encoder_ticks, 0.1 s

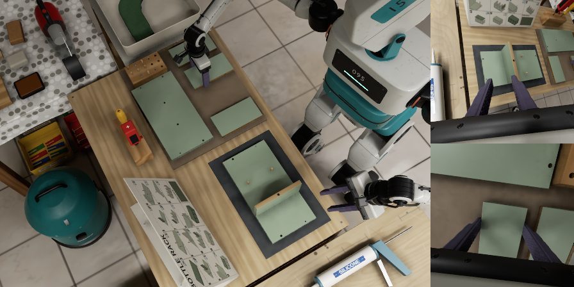R joints 81 85 -93 95 88 -78 -157, 391 -516 23, 0 0 -100, -21 -98 0, 94. L joints 76 66 -53 116 99 -79 -140, 467 205 243, 33 -47 -82, -24 -88 40, 44. Torso joints 329. Base. Camera 937 314 1628, -22 -32 -92, -75 66 -5
2968,3009,990,3125,3048,1161,256,94,2916,2804,1440,3368,3176,1147,450,44,329,0,0,2048

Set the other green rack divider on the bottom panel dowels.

2978,3014,1003,3131,3051,1137,257,84,2914,2791,1439,3371,3173,1153,460,44,329,0,0,2048
